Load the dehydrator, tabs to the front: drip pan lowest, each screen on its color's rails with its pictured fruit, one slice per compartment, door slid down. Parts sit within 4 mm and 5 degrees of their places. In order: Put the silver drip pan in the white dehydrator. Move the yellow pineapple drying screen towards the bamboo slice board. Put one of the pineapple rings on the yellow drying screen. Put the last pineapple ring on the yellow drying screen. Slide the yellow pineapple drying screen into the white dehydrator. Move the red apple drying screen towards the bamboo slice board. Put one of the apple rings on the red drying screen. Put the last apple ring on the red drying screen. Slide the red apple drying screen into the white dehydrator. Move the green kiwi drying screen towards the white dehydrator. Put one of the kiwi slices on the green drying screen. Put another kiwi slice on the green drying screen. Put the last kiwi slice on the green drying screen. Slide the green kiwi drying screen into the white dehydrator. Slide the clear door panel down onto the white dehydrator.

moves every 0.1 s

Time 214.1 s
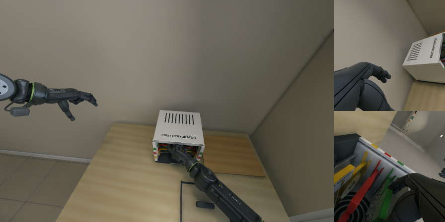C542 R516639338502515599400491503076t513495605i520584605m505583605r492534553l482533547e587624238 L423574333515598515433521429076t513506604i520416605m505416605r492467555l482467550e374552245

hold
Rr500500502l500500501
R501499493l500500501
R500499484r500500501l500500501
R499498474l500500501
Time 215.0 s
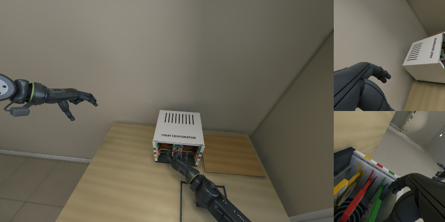C542 R515638324503518598401490505076t513495605i520584605m505584605r492534555l482533549e586624225 L423574333515598515433521429076t513506604i520416605m505416605r492467555l482467550e374552245

R505504464488511513500
R508506471485514517500
R510508476483516518500
R511508478483517519500
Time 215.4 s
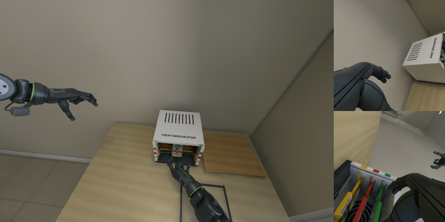C542 R517640315511531594404478519076t513495605i520584605m505584605r492534555l482533550e579622209 L423574334515598515433521429076t513506604i520416605m505416605r492467555l482467550e374552245

R512509479482517519500
R512509479482517519500
R512508479482517519500
R512508479483517519500
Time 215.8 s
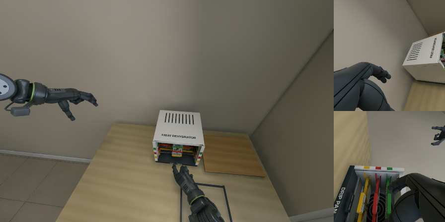C542 R521644307519556581419463545076t513495605i520584605m505584605r492534555l482533550e571620198 L423574334515598515433521429076t513506604i520416605m505416605r492467555l482467550e374552245

R512508480483517519500
R511508482484515517500e485490481
R510506485486513515500e491492486
R507505489490509511500
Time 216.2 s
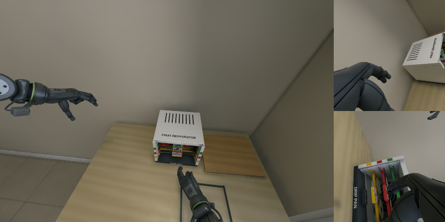C542 R524647301520572567434459563076t513495605i520584605m505584605r492534555l482533550e565616191 L423574334515598515433521429076t513506604i520416605m505416605r492467555l482467550e374552245

R505502493
hold
hold
R501500499
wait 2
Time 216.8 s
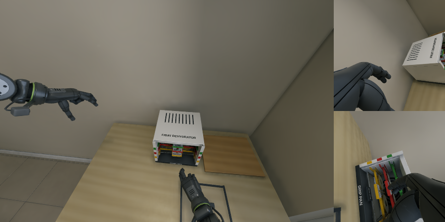C542 R526648298518578560442459570076t513495605i520584605m505584605r492534555l482533550e564615190 L423574334515598515433521429076t513506604i520416605m505416605r492467555l482467550e374552245

Rt500499500i500501500r500500501
Rt500498499i499503499m499502500r500498510l501498505
Rt500496499i498504499m499504500r498510535l500500522
Rt500495499i498504499m498505500r496533545l497520538
Rm499504500r497552535l492549533
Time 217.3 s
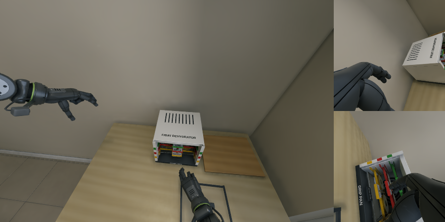C542 R526648298518578560441459570080t513491604i518588604m504587605r490542590l482533573e564615190 L423574334515598515433521429076t513506604i520416605m505416605r492467555l482467550e374552245

Rr499543513l494553514
Rr502523501l496535497
Rr501512498l501511496
Rl500505497
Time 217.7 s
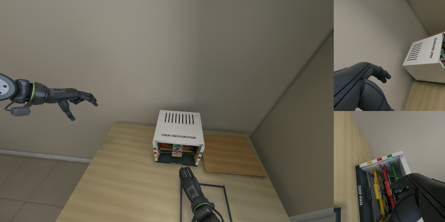C542 R526648298518578560441459570080t513490603i518589604m504589605r490586603l476584588e564615190 L423574334515598515433521429076t513506604i520416605m505416605r492467555l482467550e374552245

B495499500
B483496500
B467491499
B455488499
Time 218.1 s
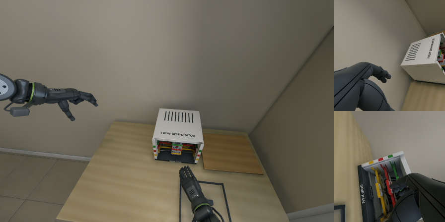C542 R526649297518578560441460570080t513490603i518589604m504589605r489590602l476588586e566614185 L424575332515598514433521429076t513506604i520416605m505416605r492467555l482467550e375552241

B451487499
B454488499
B465491499
B481495500
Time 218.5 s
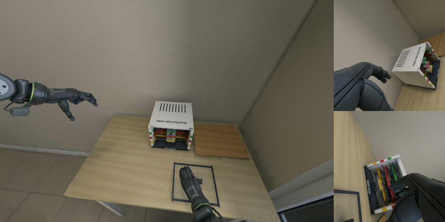C541 R525648300518577561442458570080t513490603i518589604m504589605r489590602l476588586e563615193 L423573334514598516432521429076t513506604i520416605m505416605r492467555l482467550e372553249

hold
hold
hold
hold
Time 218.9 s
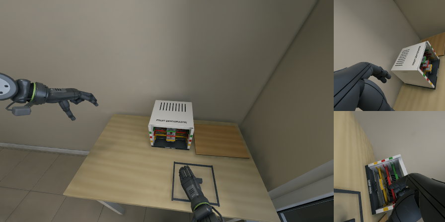C542 R526649298518578560441460570080t513490603i518589604m504589605r489590602l476588586e565615188 L423575334515598514433521429076t513506604i520416605m505416605r492467555l482467550e374552243

hold
hold
hold
hold
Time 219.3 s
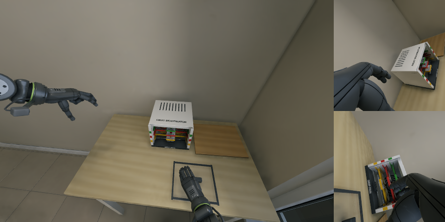C542 R526648299518578561442459570080t513490603i518589604m504589605r489590602l476588586e564615191 L423574334515598515433521429076t513506604i520416605m505416605r492467555l482467550e373553246

hold
hold
hold
hold
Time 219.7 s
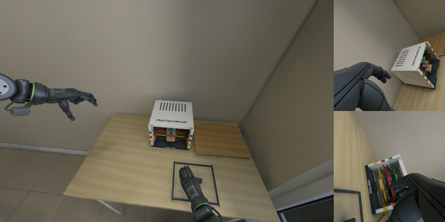C542 R526648298518578560441459570080t513490603i518589604m504589605r489590602l476588586e564615189 L423574334515598515433521429076t513506604i520416605m505416605r492467555l482467550e374552245

hold
R504502502496503504500t500508501i500493501m500496500r500497500l500498501
R507504505492507509500t500513501i500488501m500491500r500491500l501494504e504506509
R511506507488511513500t500515501i500486501m500488500r500489500l501492504e510509516
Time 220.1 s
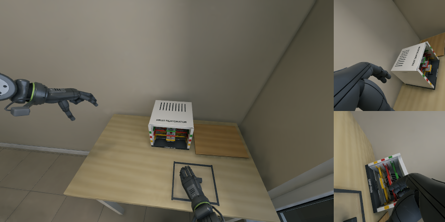C542 R526649299517580557445460573074t513497604i518582605m504585605r489586603l476586587e565616191 L423574334515598515433521429076t513506604i520416605m505416605r492467555l482467550e374552245

R514507509485514516500t500513500i500488500m500488500r500489500e517511521
R516508509483515518500t500513500i500488500m500488500r500489500l500494503e522512526
R517509510483516518500t500506500i500494500m500488500r500489500l500491502e519512526
R517509510483516518500t500505500i500495500m500495500r500490500l500490502
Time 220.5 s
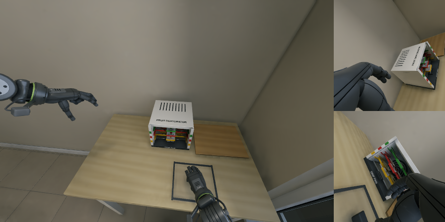C542 R531652302508592539466466587044t513512605i518567605m504570605r489571603l477576591e571620198 L423574334515598515433521429076t513506604i520416605m505416605r492467555l482467550e374552245

R516509510483516518500i500497500m500495500r500495500
R516509510483516518500t500507500i500496500m499500500r500497500l500495500
R516509509483516518500t499500500i500499500m500498500l500498500
R517509509483516518500t500506499i500496499m500498499l500498500
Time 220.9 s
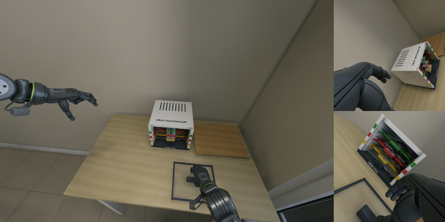C542 R535655304496597522486477596037t513516605i518564605m503566605r490566603l477568592e571623205 L423574334515598515433521429076t513506604i520416605m505416605r492467555l482467550e374552245

R517509509483515518500t500498500i500501500m500498500
R515508508486513516500i500501500
R512507506488511513500
R508504503
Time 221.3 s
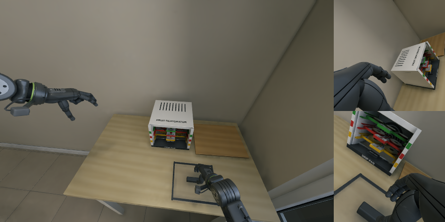C542 R539659307477597505507496600037t513515605i518564605m503565605r490565603l477567592e571625210 L423574334515598515433521429076t513506604i520416605m505416605r492467555l482467550e374552245

hold
R502500499499501501500
hold
hold
hold
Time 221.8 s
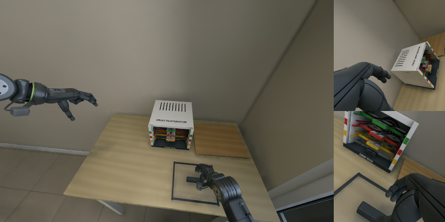C542 R540659307474597503510500600038t513514605i518564605m503565605r490565603l477567592e570626211 L423574334515598515433521429076t513506604i520416605m505416605r492467555l482467550e374552245

R501508499
R501517499
R501525499
R501528499e506499500
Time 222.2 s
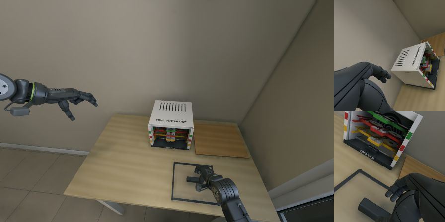C542 R540665307474597503510500600038t513514605i518564605m503565605r490565603l477567592e570626211 L423574334515598515433521429076t513506604i520416605m505416605r492467555l482467550e374552245

R501526499e507499501
R502523499
R501519499
R501515498
